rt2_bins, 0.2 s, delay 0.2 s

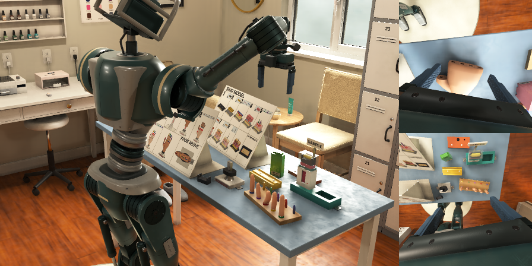R 405 -311 427, 0 0 -100, 0 -100 0, 110. L 442 566 53, 1 -1 -100, 48 88 0, 110. Base. Camera -845 -1178 806, 67 66 -35, 70 -71 1

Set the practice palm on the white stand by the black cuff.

0 128 128 128 128 128 128 0 128 128 117 128 128 128 1 128 128 128
